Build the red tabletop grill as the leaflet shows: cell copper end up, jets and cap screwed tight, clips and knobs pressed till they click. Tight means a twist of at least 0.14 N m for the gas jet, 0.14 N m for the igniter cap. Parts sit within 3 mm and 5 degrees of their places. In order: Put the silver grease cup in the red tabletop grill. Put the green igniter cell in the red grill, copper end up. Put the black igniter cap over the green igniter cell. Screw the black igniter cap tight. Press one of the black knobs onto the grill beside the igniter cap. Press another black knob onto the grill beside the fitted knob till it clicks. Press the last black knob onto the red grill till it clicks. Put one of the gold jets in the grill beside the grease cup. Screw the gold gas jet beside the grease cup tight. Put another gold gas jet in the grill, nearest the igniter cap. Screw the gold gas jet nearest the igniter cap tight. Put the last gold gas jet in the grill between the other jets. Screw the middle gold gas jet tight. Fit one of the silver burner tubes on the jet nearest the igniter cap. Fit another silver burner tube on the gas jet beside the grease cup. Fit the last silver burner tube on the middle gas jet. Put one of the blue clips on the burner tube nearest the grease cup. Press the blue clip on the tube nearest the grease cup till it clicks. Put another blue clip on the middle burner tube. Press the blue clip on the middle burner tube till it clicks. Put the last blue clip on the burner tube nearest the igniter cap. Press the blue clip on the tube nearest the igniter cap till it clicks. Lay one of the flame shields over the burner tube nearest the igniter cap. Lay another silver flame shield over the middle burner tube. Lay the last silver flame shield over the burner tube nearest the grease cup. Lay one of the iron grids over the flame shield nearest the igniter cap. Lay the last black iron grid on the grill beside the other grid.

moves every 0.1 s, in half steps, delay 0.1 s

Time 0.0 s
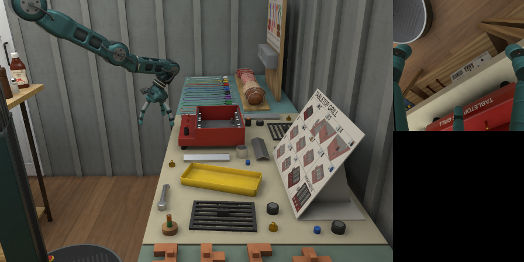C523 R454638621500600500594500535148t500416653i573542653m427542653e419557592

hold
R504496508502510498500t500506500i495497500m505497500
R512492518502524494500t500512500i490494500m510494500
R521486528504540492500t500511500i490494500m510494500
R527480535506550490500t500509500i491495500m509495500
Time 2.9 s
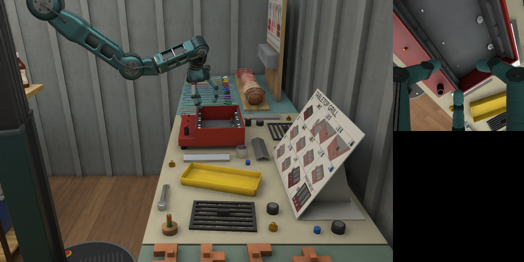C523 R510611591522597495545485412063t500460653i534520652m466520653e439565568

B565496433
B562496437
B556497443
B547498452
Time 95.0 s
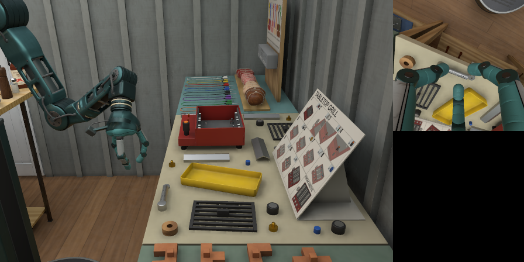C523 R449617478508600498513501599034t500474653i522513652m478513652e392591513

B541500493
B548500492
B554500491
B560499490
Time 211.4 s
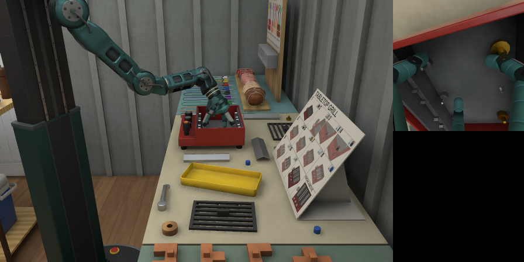C523 R524640586514599504433507574098t500440653i546527652m449530652e448579563

R498508476t500501500i507504500
R495506476i508505500
R508498483i510506500
R520488494i511507500
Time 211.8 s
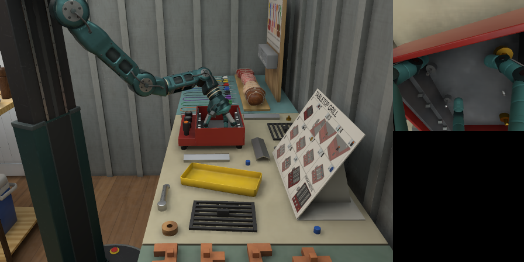C523 R525640583513599503433507574097t500441653i546527653m449530652e448579561

R521478515t500499500i510506499
R511480535i502501499
R487500537i497498500
R466520520i495497500
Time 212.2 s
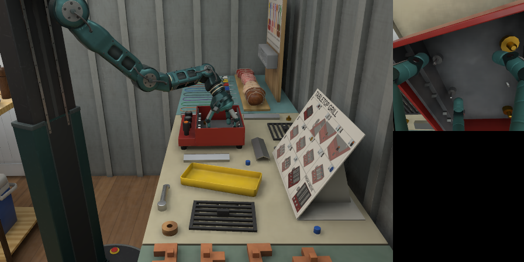C523 R527637587514599503432507573105t500441653i556532652m449530652e451575564

R470524496
R487516479
R501508476
R505508474
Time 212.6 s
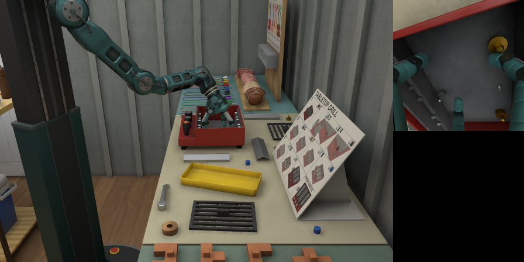C523 R523640587514599504433507574099t500441653i547527652m449530652e447579563

R507508476
R502508477i506504500
R498508476i507504500
R495506476i509505500
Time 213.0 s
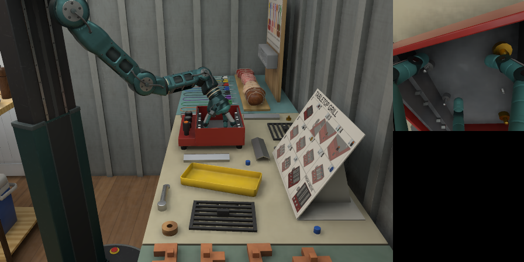C523 R524640585514599504433507574097t500441653i546526652m449530652e448579562

R507498484i510506500
R521488495i512507500
R523478517
R512478534i502501499
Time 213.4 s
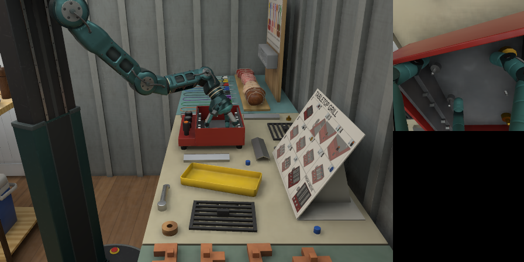C523 R527638584513599503432507573105t500442653i556532653m449530652e450577563

R486500534i496498500
R466522520
R470524499i496498500
R485516480
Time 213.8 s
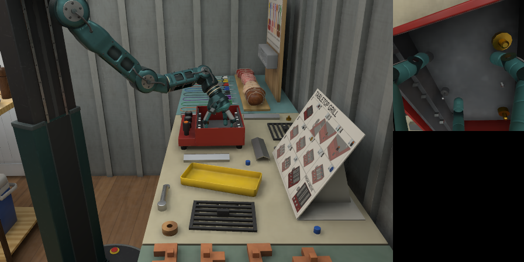C523 R523640589514599503432507573103t500441653i553530653m449530652e449577565

R501508476
R505508474
R508508474i504502501
R504506476i507504501
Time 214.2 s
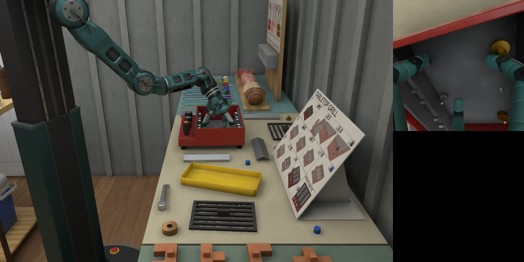C523 R524641586514599504433506574098t500441653i546527652m449530652e448579563

R497504475i507504500
R495504476i508505500
R507496484i510506499
R520486497i512507499
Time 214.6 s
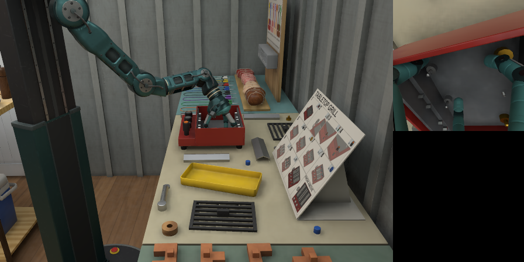C523 R525640583514599503433507574097t500442653i546526653m449530652e448579561

R521478510i511506499
R515476525i502501499
R505486521i496498500
R500494508
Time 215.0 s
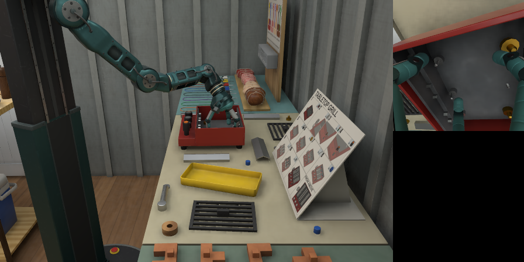C523 R528636586514599503432507573105t500441653i556532652m449530652e451576563

hold
Ri498499500
R496502501
R482514510
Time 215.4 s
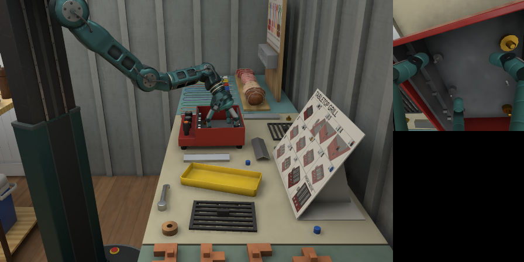C523 R528636586514599503432507573102t500441653i552530652m449530652e451575564

R466526518
R470526505
R488516486
R501508479
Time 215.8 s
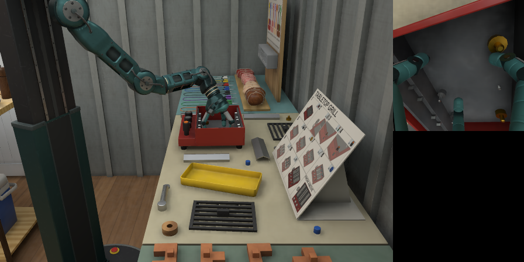C523 R523640588514599503432507573102t500441653i551529652m449530652e447578564

R505508474
R507508473
R504508476i505503501
R498506476i507504501
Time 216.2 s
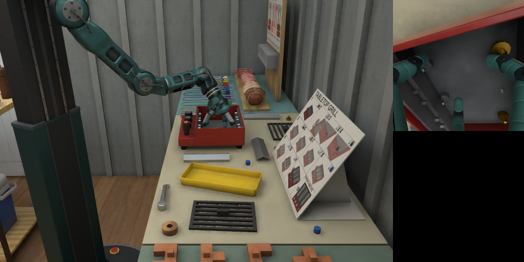C523 R524640585514599504433506574098t500441653i546527652m449530652e448579562

R497504477i508505501
R508496483500498500500i510506500
R520488497i511506500
R521480515i509505499
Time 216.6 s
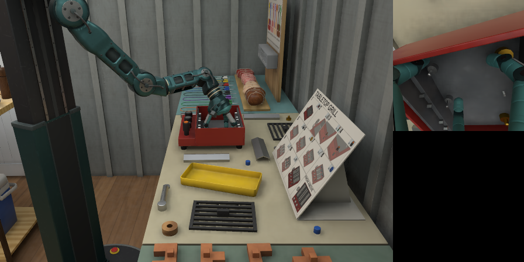C523 R525640583513599503433506574100t500443653i551529653m449530652e448579561

R512480534i501500499
R488498536i497498500
R466520520i496498500
R470524499i497498500
